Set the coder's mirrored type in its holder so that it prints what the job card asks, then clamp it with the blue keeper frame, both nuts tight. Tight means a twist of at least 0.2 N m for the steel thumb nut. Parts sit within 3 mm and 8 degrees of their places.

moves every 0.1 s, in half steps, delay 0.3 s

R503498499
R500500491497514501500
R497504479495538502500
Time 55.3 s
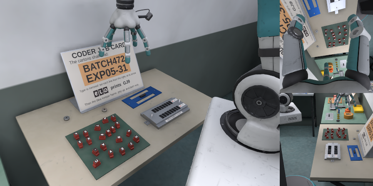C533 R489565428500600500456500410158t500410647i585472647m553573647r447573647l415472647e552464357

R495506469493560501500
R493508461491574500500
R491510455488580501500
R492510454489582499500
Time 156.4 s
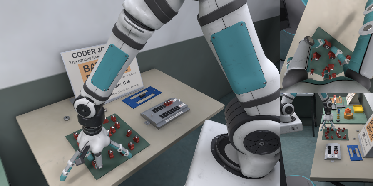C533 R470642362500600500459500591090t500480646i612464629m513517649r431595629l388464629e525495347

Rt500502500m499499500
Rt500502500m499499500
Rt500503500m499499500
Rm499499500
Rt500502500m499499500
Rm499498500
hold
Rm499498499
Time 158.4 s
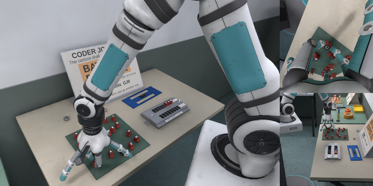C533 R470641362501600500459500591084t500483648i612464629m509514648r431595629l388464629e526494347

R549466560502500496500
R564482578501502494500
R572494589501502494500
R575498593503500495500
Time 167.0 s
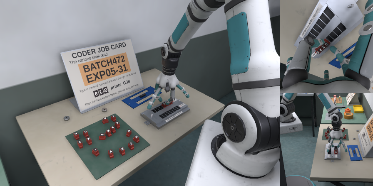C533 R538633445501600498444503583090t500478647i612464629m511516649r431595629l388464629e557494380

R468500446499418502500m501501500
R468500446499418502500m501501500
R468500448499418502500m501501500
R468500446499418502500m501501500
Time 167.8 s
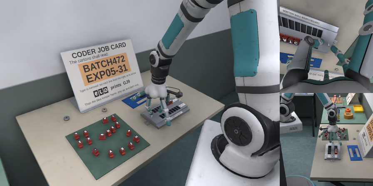C533 R524633422501600499403501476092t500478647i612464629m513518649r431595629l388464629e553489368

R470500447499418502500
R469500449499418502500
R470500447499418502500
R470500447499418502500
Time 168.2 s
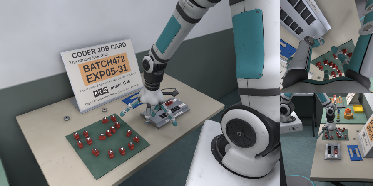C533 R517633411501600499435500424092t500478647i612464629m514519649r431595629l388464629e551488362

R470500447499418502500
R470502452499422502500
R475506456499430502500
R482516469500450500500
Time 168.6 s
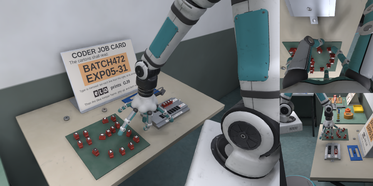C533 R510633400501600500492500400092t500478647i612464629m514519649r431595629l388464629e549487357

R489522481500468500500
R495514491499484502500
hold
hold
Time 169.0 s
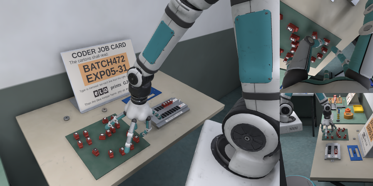C533 R505636391501600501537500407092t500478647i612464629m514519649r431595629l388464629e545487357

hold
hold
hold
R502500501
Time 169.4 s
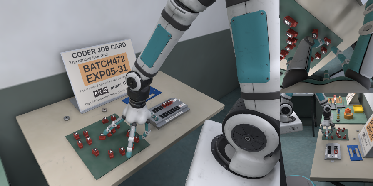C533 R504637391500600500541500409092t500478647i612464629m514519649r431595629l388464629e545488357

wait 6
R502506501500502500500
R502514501
R503520499500502500500
R503520499
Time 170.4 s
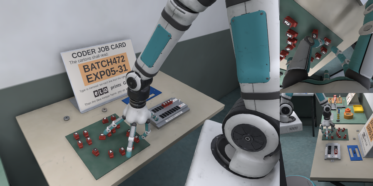C533 R504637391500600500540500408092t500478647i612464629m514519649r431595629l388464629e545488357

R503514499
R502506501
hold
hold
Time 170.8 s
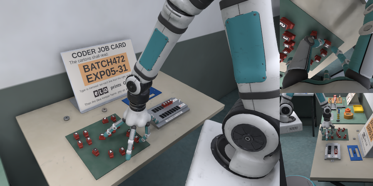C533 R504642391500600500539500408092t500478647i612464629m514519649r431595629l388464629e542490360

hold
Rt500503500m499499500
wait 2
Rt500503500m499499500
Rm499499500
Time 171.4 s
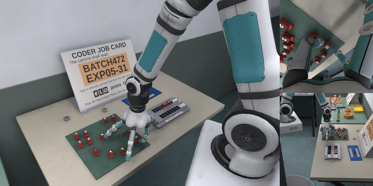C533 R504642391500600500539500408090t500480647i612464629m513518649r431595629l388464629e541490360

Rt500503500m499499500
Rm499498500
Rm499498500
Rm498498500
Rm498497499
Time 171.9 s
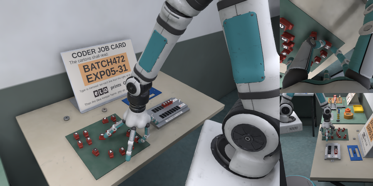C533 R504642391500600500539500408087t500483647i612464629m512517649r431595629l388464629e541490360

Rm498497499
Rm498497498
Rm498497498
Rt500501499m498497498
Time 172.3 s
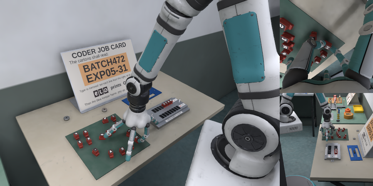C533 R504642391500600500539500408085t500484647i612464629m511515649r431595629l388464629e541490360

hold
hold
R502494501m499497499
R502472501
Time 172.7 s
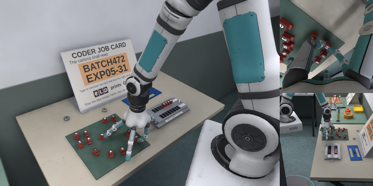C533 R504642391500600500539500408084t500483647i612464629m509513648r431595629l388464629e541490360

R504450502500504500500
R510444512500522500500
R517450524501542498500
R522468537502562496500
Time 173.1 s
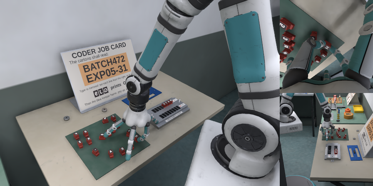C533 R504638391500600500539500408084t500483647i612464629m509513648r431595629l388464629e546487357

R526486546503578495500
R529498550504586496500
R531500551504588496500
R531500551506588496500
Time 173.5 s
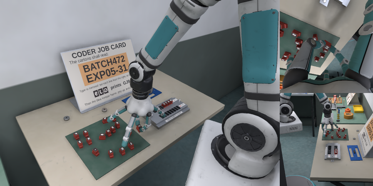C533 R508630397502600501503501400084t500483647i612464629m509513648r431595629l388464629e551486355

R531500551509588495500
R531498551509586495500
R532498549508586497500
R531500551510588498500
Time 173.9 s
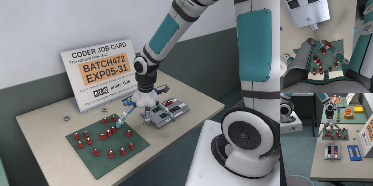C533 R514630408506600502441505419084t500483647i612464629m509513648r431595629l388464629e551487360

R531500551511588496500
R529498550513588497500
R532500549513586497500
R532500549514586498500
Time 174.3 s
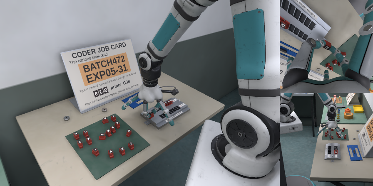C533 R521630419509600503404510472084t500483647i612464629m509513648r431595629l388464629e551489365

R531500551514586498500
R529498550515588501500
R530498548515586501500
R529500545516582499500
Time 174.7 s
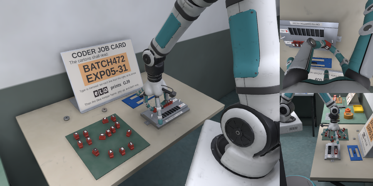C533 R528630432514599505411511545084t500483647i612464629m509513648r431595629l388464629e551491371

R528504543516576499500
R522510533512558499500
R514514522509538500500
R506510510504518500500
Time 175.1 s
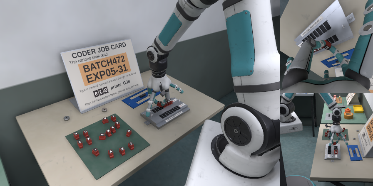C533 R533630441517598506448504585084t500483647i612464629m509513648r431595629l388464629e552493376

R504502502502506501500
hold
hold
hold
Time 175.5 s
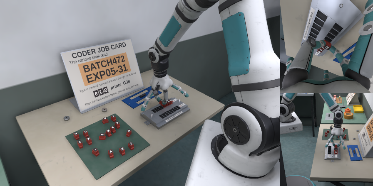C533 R536633445519598506470500595084t500483647i612464629m509513648r431595629l388464629e552495379

hold
hold
hold
R499498497
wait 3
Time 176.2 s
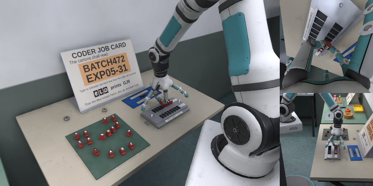C533 R536633445518598506470499596084t500483647i612464629m509513648r431595629l388464629e552495379

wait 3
R501500498494496495500
R498502499488492492500
R498506499491494496500
R500510500496498498500
R504512497
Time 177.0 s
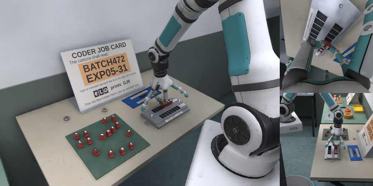C533 R536633445521598504469503595084t500483647i612464629m509513648r431595629l388464629e550496381

R501510498
R501504498
hold
hold
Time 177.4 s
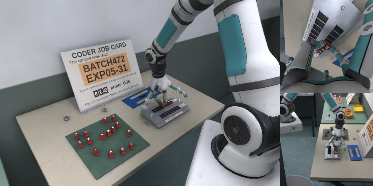C533 R536635445522598501467506594084t500483647i612464629m509513648r431595629l388464629e549498383

R501502498
R501504498
hold
R501500498
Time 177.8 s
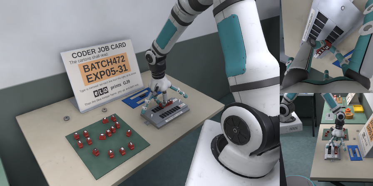C533 R535636445522598501467506594084t500483647i612464629m509513648r431595629l388464629e549498383

R499500497
hold
hold
R500500500
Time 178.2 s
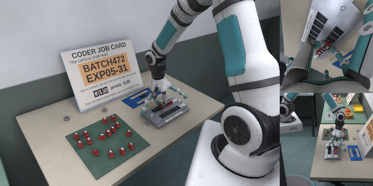C533 R535637444522598501467506594084t500483647i612464629m509513648r431595629l388464629e549498383

hold
R500500500
R500500500
hold
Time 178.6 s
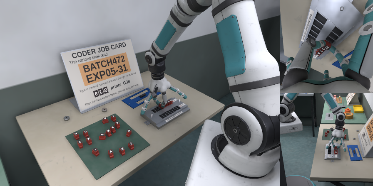C533 R535637445522598501467506594084t500483647i612464629m509513648r431595629l388464629e549498384

R501500498
hold
hold
hold
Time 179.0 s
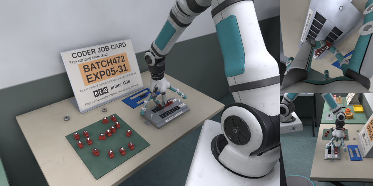C533 R535637445522598501467506594084t500483647i612464629m509513648r431595629l388464629e549499384

R503500499501500503500
R505502498499498506500
R507502499497498514500
R509504500497498521500
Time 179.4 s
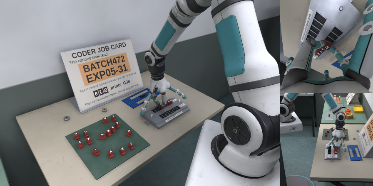C533 R535638445522598501467506594084t500483647i612464629m509513648r431595629l388464629e549499384

R511504501497500523500
R511506501498500521500
R507504499497500514500
R504502497498500508500
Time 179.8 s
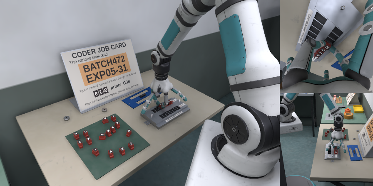C533 R536639445509600499465504594084t500483647i612464629m509513648r431595629l388464629e553498384

Rt500501500
Rt500502500
Rt500503500
hold
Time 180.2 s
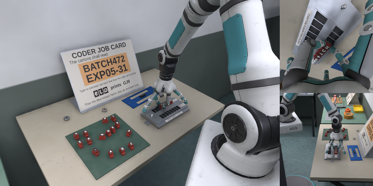C533 R536639445501600499465502594084t500483647i612464629m509513648r431595629l388464629e555498385

Rt500503498
Rt500498499m501501500
hold
hold
